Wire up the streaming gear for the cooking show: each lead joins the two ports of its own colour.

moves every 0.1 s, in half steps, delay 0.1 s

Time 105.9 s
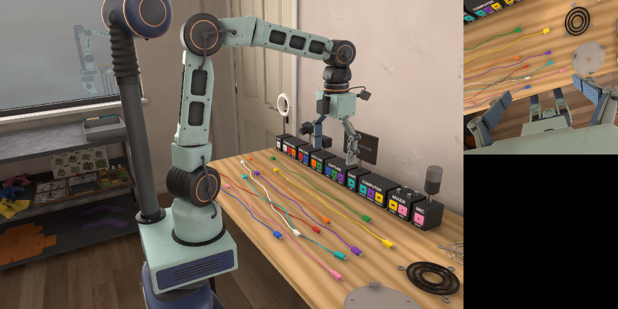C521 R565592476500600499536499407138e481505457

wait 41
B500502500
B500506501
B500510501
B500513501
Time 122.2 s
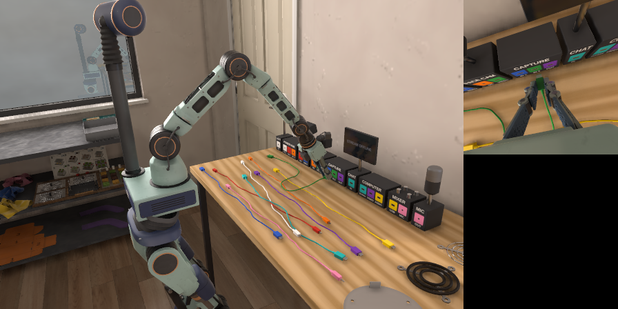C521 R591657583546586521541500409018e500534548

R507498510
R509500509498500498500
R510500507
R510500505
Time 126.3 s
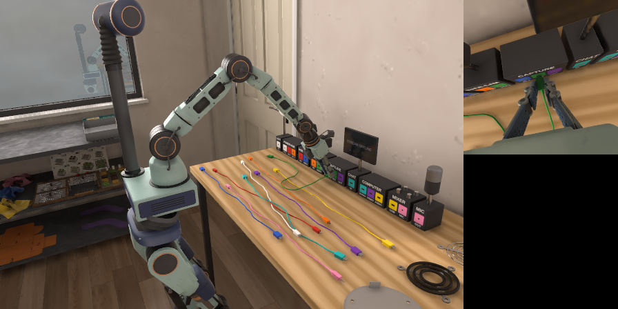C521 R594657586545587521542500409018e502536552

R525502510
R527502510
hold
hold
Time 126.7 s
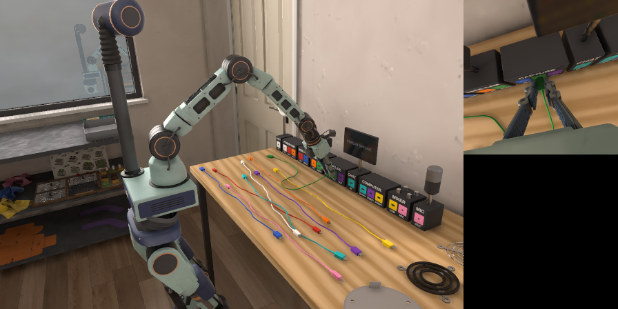C521 R596657587544587520542500409018e503537552

R508502503
R500502500
R496502498
R494502496
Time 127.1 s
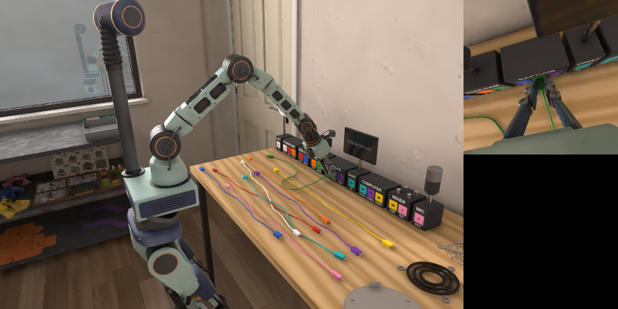C521 R596657587546586521542500409018e502537552

hold
hold
R494500496500502502511
hold
hold
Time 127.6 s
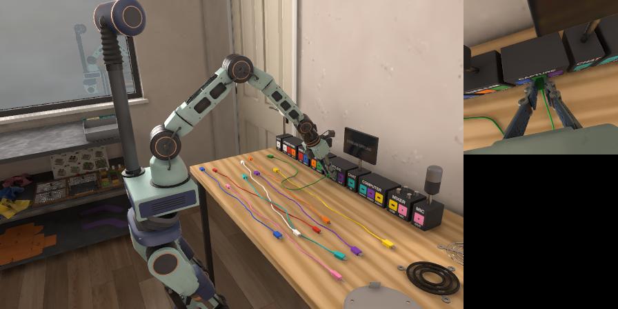C521 R596657587546586521541500409018e502537551

hold
hold
R500500500
R498500502498500500506
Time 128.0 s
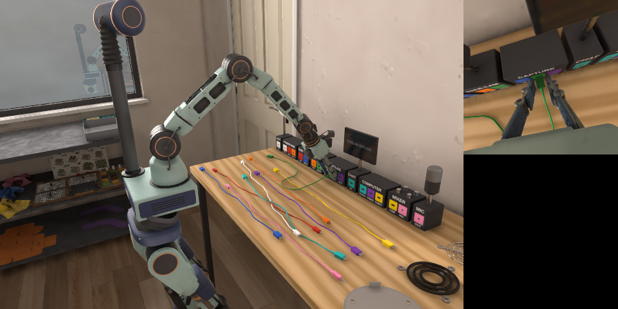C521 R595657587546586521541500409029e502536551

R490490503498498500500
R480478505500496500500
R467468514500490500500
R455462525500482500500
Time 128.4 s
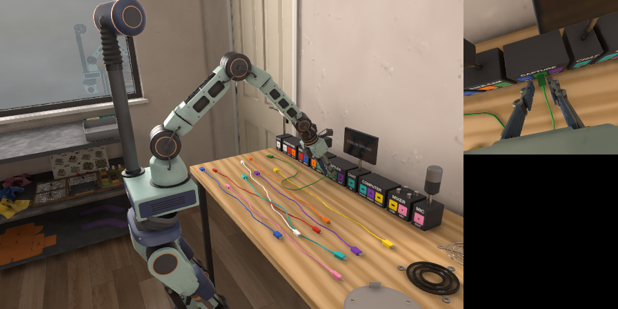C521 R593655587546586521542500409035e500534551

R452466537500474500500
R455474545500468500500
R459482553500464502500
R462486557502462502500
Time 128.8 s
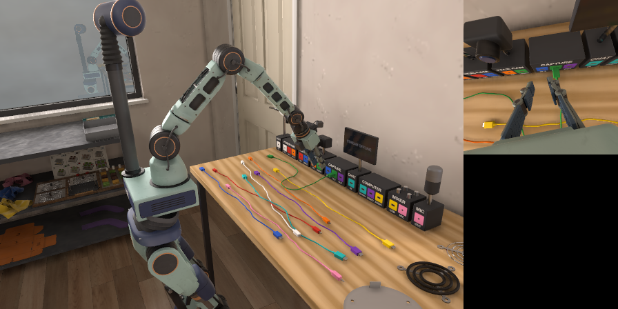C521 R583647595542586529558499419035e495528546

R462488559502462500500
R464492558500464500500e505506490
R464494560500464502500e510508495
R464496562502464502500e514512493
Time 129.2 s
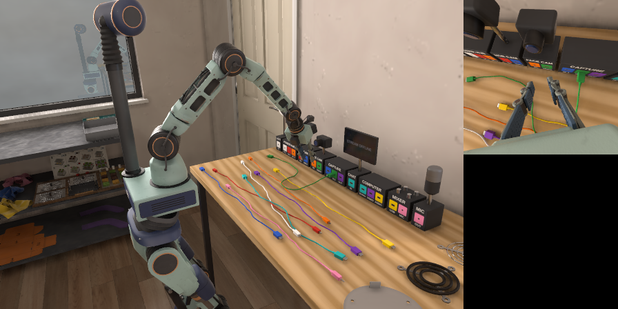C521 R574645607532586539578499438035e496528542

R468498558502464500500
R466500560500464500500
R468500562500464500500
R466502562500462500500
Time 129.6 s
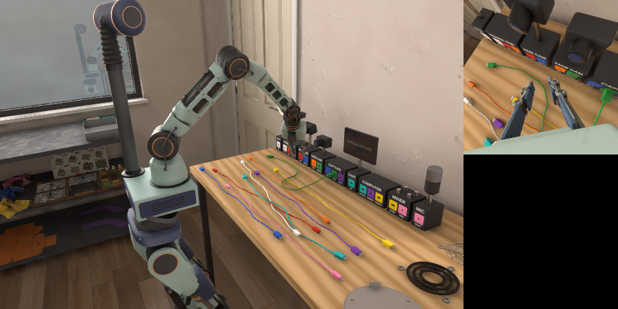C521 R566644620520587546592500462035e499531542

R468504562502464500500
R468504562502464500500
R468506562500464500500
R470508560500464500500
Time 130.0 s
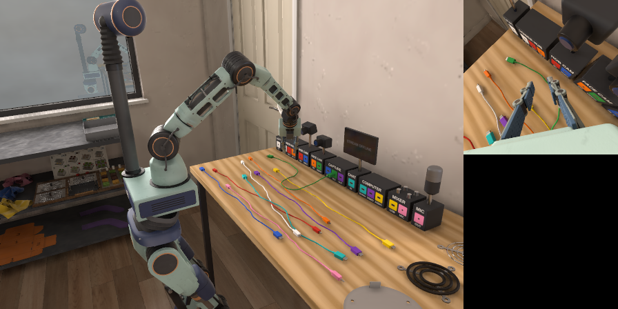C521 R559645634506586550599500489035e504537545

R470510562502464500500
R472510560500464500500
R470512562500464500500
R472516562500464500500
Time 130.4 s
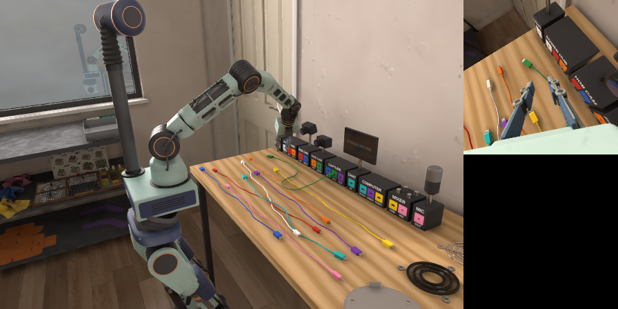C521 R552647647492587549599500517035e509545552

R472518558502464500500
R474522558502466500500
R479526547500472500500
R481528541500478500500
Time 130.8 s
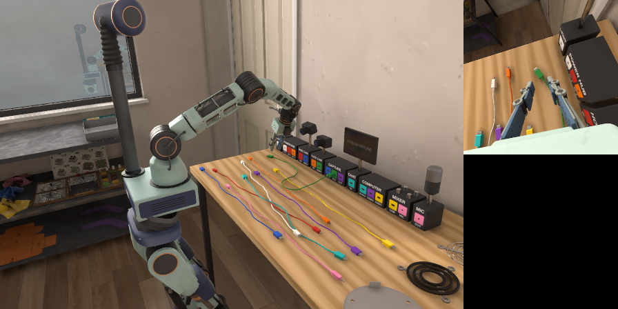C521 R546651660478587545590500543035e513557562

R488524525500486500500
R495516512502494500500
hold
hold
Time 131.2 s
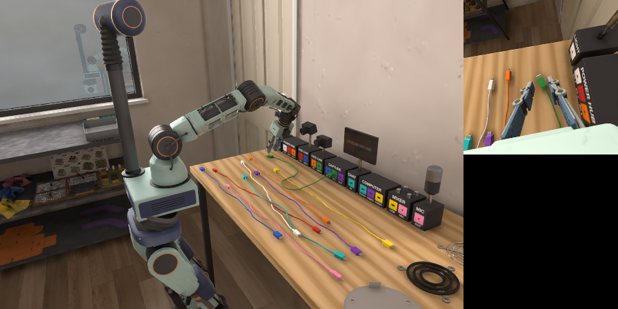C521 R543656666473586542584500553035e513565569

R500500500500500500500
hold
hold
R498510504
R496520506
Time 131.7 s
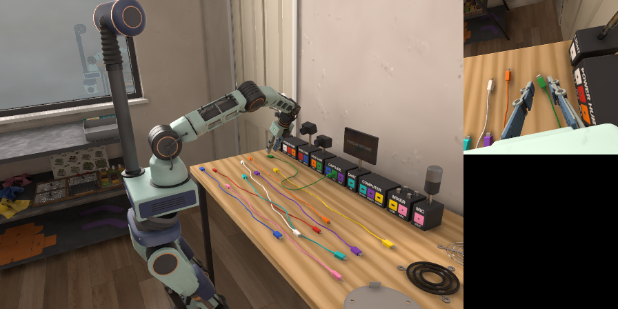C521 R543656666473586543584500554035e513566569

R496532506
R498536506500500498500
R498530504
R500518500
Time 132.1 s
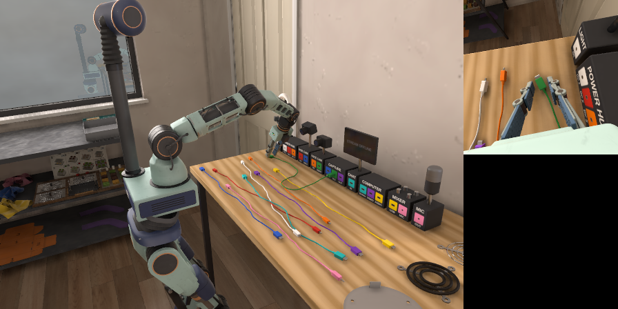C521 R542663668473587542584500554035e514569571

R500508498
hold
R500506500498500500500
R500506500498500500465
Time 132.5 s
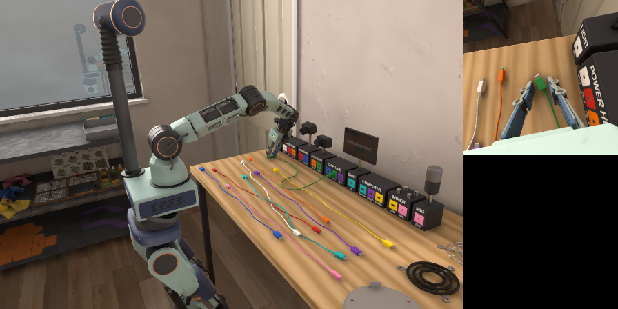C521 R542664668473586543584500554035e514570571

hold
hold
hold
hold
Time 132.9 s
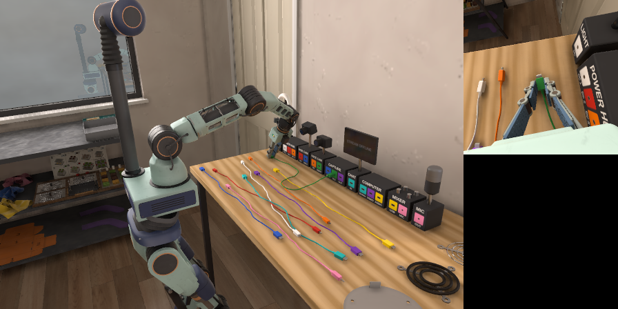C521 R542664668473587542584500554019e514570571

hold
hold
R500504498
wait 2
R502494496500502500500
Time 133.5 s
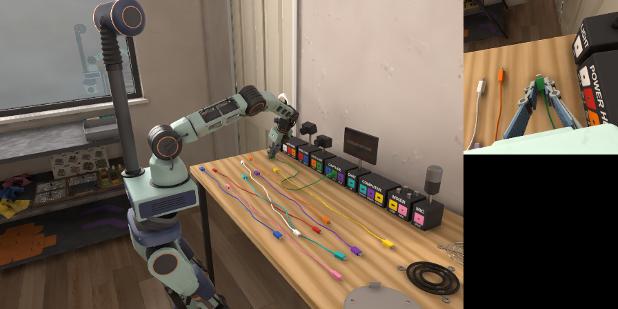C521 R542664668473587542584500553018e514570571

R501480492500506500500
R505462488500514500500
R507456482500522500500
R510458471500530500500
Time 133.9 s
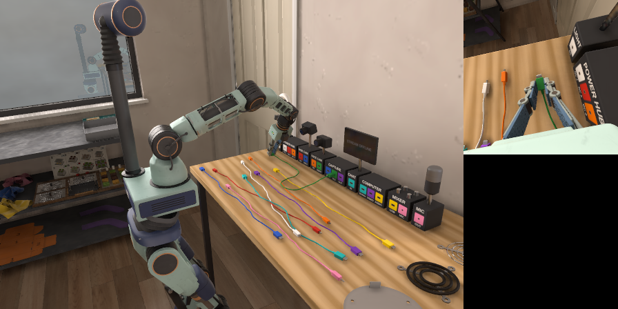C521 R543659666477587544588500547018e513565568

R512462465498532500500
R514466461500534502500
R515472459500534502500
R517476457500536500500
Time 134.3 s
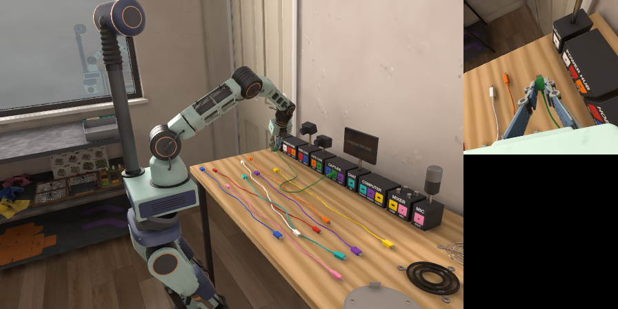C521 R545651658489586549597500523018e510551560

R517480455498536500500
R517484453498534500500
R519486451498534500500
R521486453500536500500
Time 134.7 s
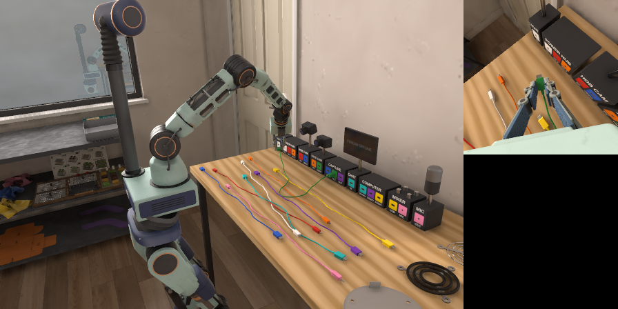C521 R550647648503587550600500496018e504540554

R521488453500536500500
R521492453500534500500
R521494453500534500500
R523496452498536500500
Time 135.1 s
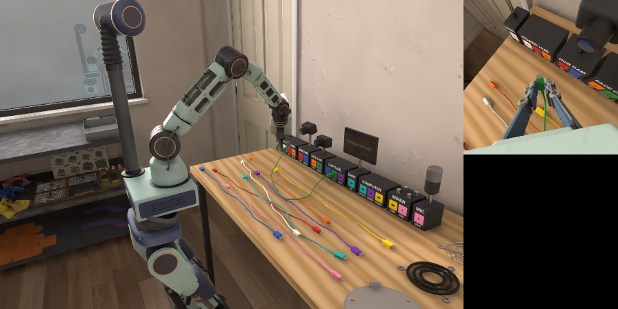C521 R554645637516586548595500469018e498532551

R525498452498536500500
R523500454498536500500
R525504452500536500500
R525504454500534500500
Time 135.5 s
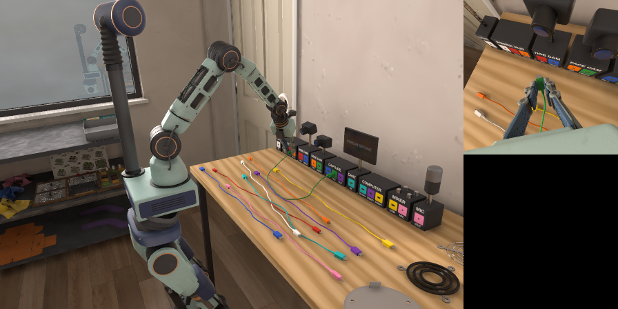C521 R560644627528586542583500444018e491526553

R527506454498534500500
R529510456498536500500
R531514458500536500500
R532516460500536500500
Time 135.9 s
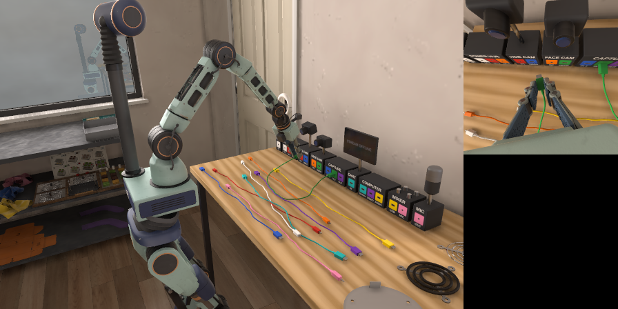C521 R566646617538587533565500424018e487524558

R534520464498534498500
R536524472498530498500
R537530478500522498500
R535532486500514500500
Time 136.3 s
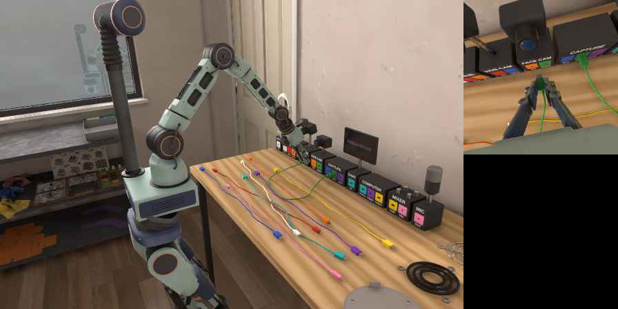C521 R574651610545586522545499411018e486527567

R530530492
R522522499
R512514501500500498500
hold
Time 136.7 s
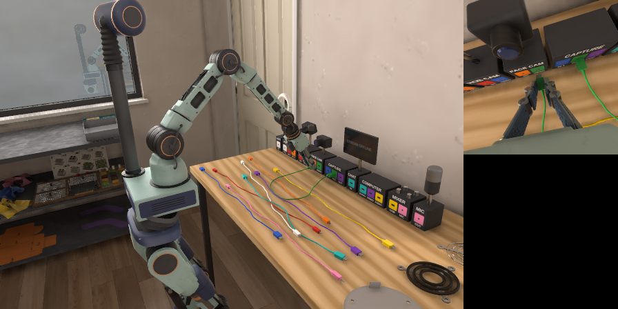C521 R580656609546586520541499409018e491533569

hold
R500500500
hold
hold
R506500502
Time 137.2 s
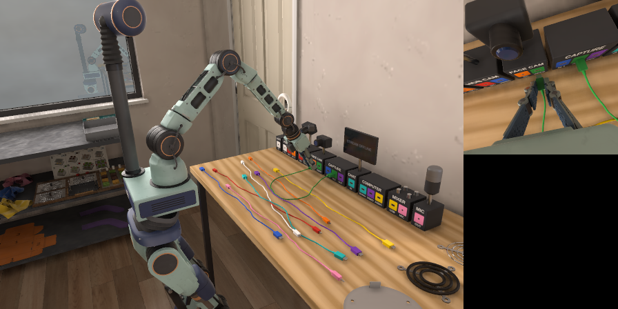C521 R580657609547586520541499409018e492533570

R512498503
R514500505
R514500505
R514500505
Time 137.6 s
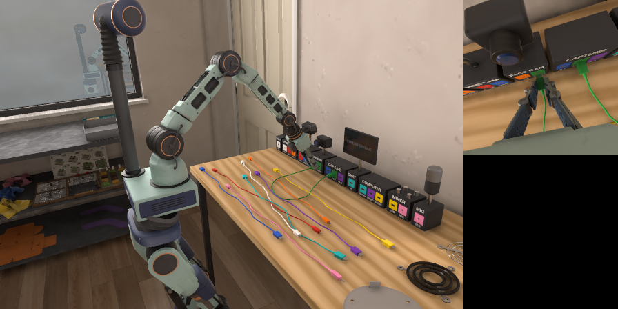C521 R582657610546586520541499409018e493535570

R514498505
R510500505
hold
R508500503
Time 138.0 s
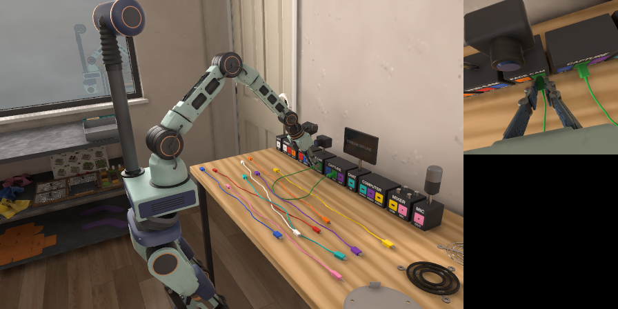C521 R584657610546587520541499409018e493536571

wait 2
R514500505
R521500509
R525500510
R525500510502500498500
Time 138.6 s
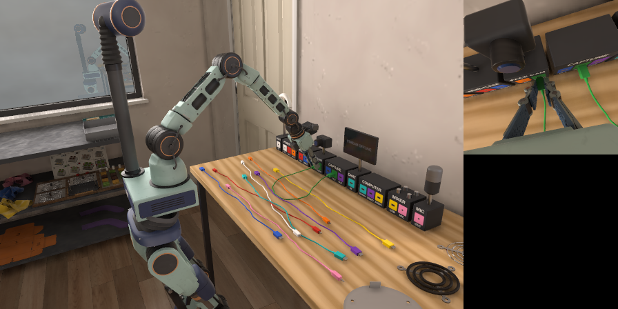C521 R585656611545587520541499409018e494537571

hold
R518500507
R510500505
R504500502
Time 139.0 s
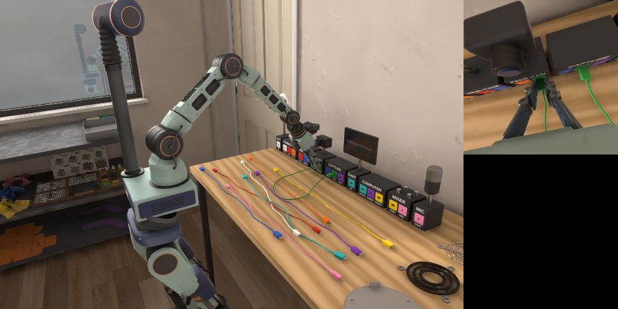C521 R585656611545587520541500409018e495537571

R500500500
R496500498
hold
hold
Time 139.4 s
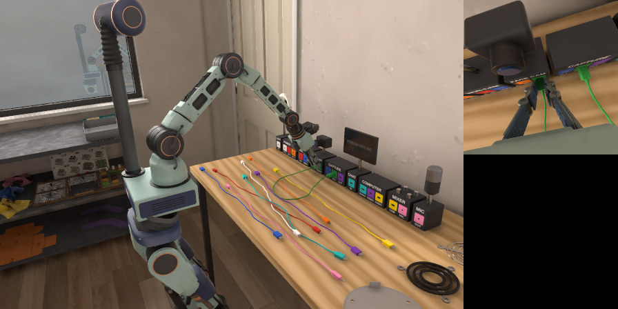C521 R585657611546586521541500409018e494536571

R496500498500500500511
hold
hold
hold
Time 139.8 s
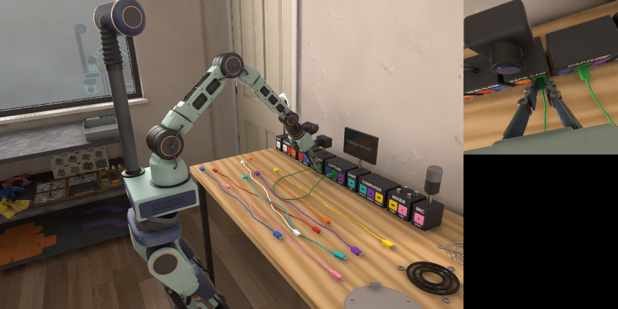C521 R585657611546586521541500409024e494536571

R500498498
R495490490500502500500
R490480477500504500500
R487468451500510500500
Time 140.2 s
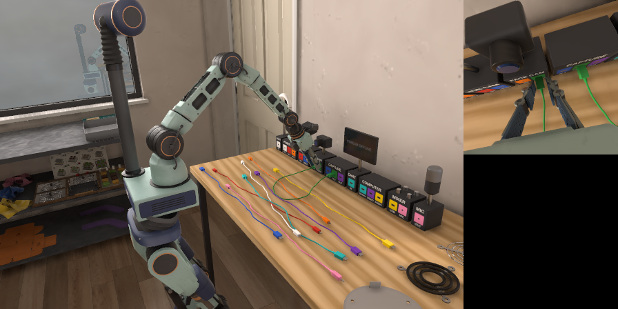C521 R584656610546586520541500409029e493535570

R489462423500518502500
R496466406500524502500
R504474398498530500500
R511482393498534500500
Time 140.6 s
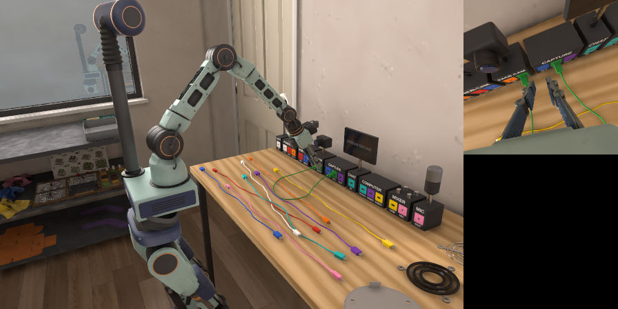C521 R583648595548586515530500404029e488528565

R515486393500534502500
R519492393500534502500
R519496391500534500500
R519496393498532500500
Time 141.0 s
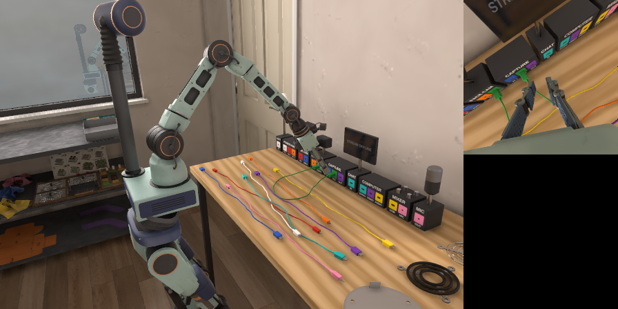C521 R586645571550587502504500400029e486526563

R521498390498534500500
R523500394500534500500
R523502394500532500500
R525504392498532500500
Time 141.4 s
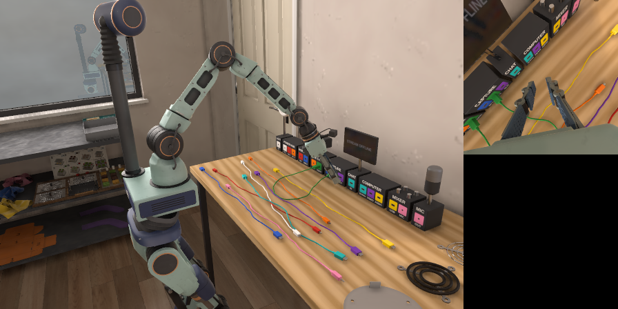C521 R591645548549587490479500402029e490528561

R525506394498534500500
R525506394500534500500
R525506394500534500500
R525510394500534500500e544548493
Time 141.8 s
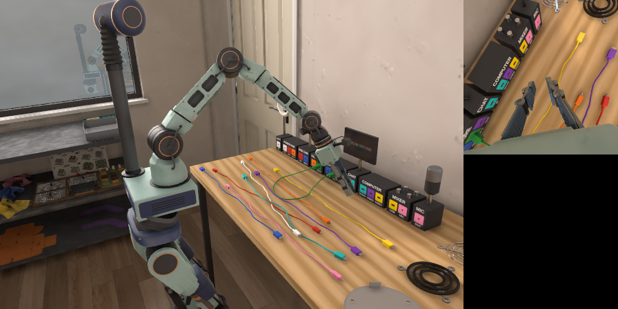C521 R597646524544587478455500411029e497534559

R525512396498532500500
R527514396498532498500
R527516396500534498500
R526522398500534500500
